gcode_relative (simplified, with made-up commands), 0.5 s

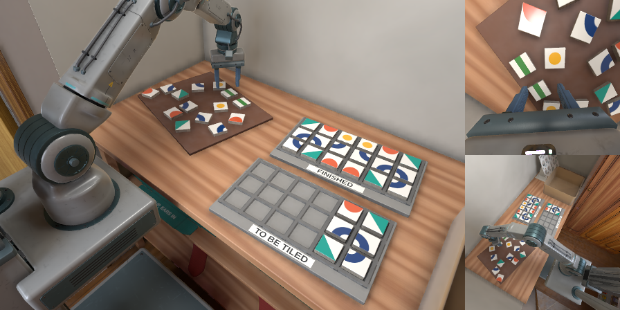R 681 88 896, -1 0 -100, -76 65 0, 60. Base. Camera -75 -561 1456, 57 47 -67, 64 -77 0

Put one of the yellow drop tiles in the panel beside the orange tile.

G91 G1 X40.4 Y71.3 Z-11.9 A-0.5 B0.1 C-6.9 S60.0
